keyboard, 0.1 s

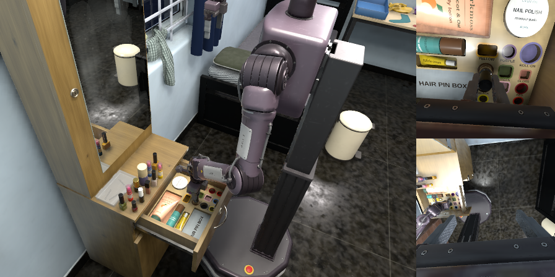R 60 489 1174, 0 100 0, 41 0 91, 110. L 33 1096 793, 0 100 0, 41 0 91, 22. Base. Camera 1730, 6 68 73, 100 -8 0

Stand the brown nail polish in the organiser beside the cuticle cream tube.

L> z15
